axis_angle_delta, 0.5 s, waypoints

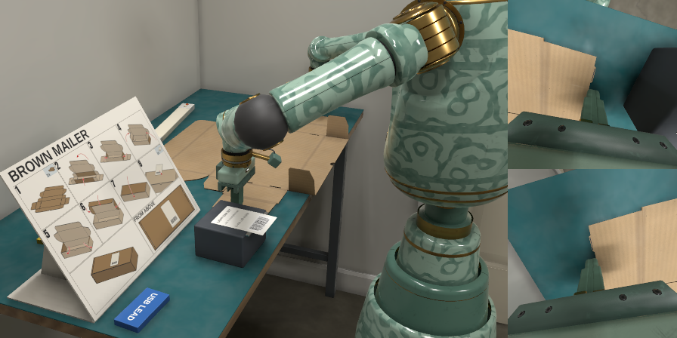R 507 -460 15, 1 -1 -100, -12 99 -1, 0. L 425 240 16, 0 2 -100, -12 99 2, 0. Base. Camera -146 1273 688, 41 -80 -43, -89 -46 1

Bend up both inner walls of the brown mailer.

right position: -0.2 2.0 4.0; rotation: 0.99 -0.06 0.10 0.6; gripper: 0.0
left position: 0.2 -2.0 4.1; rotation: -0.97 -0.19 -0.13 0.5; gripper: 0.0
base: 0.0 0.0 0.0
